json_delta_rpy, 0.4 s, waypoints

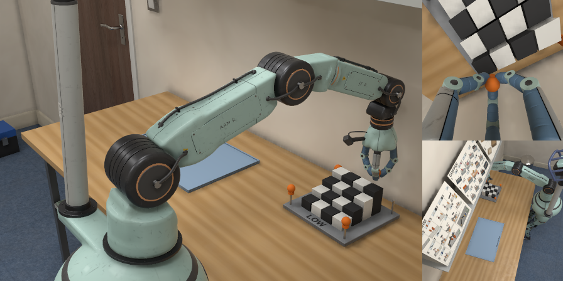R 688 -59 128, 4 1 -100, 87 50 4, 11, tips 0 -14 145, 12 6 145, -11 7 144. Base. Camera -469 -856 897, 53 72 -44, 80 -60 -3

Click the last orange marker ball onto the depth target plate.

{"arm": {"position": {"x": 17.3, "y": -50.9, "z": -10.3}, "rotation": {"roll": -0.4, "pitch": 0.0, "yaw": -1.6}, "grip": 0.18, "thumb": {"thumb_x": 0.0, "thumb_y": 28.4, "thumb_z": -18.7}, "index": {"index_x": -33.2, "index_y": -20.6, "index_z": -30.9}, "middle": {"middle_x": 31.0, "middle_y": -20.0, "middle_z": -27.0}}, "base": {"forward": 0.0, "left": 0.3, "turn_left": 0.0}}
